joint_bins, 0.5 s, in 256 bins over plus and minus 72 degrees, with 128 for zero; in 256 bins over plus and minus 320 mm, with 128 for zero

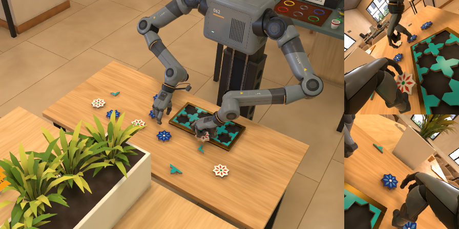R joints 26 50 -69 117 4 -68 81, 482 -101 54, 0 0 -100, 100 3 0, 40, tips 17 8 117, 27 84 118, 6 44 75, -13 41 66. L joints 20 57 -50 117 58 -46 -14, 469 119 58, 1 0 -100, -42 91 0, 32, tips 17 -13 112, 27 -79 113, 6 -45 65, -13 -42 58. Torso joints 737. Base. Camera 1612 747 1364, -60 -43 -67, -60 80 3

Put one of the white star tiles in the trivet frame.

129 129 139 107 138 129 139 104 128 128 128 128 128 128 128 128 128 128 128 128 101 129 130 145 88 130 158 46 128 128 128 128 128 128 128 128 127 128 128 128 128 128 128 128
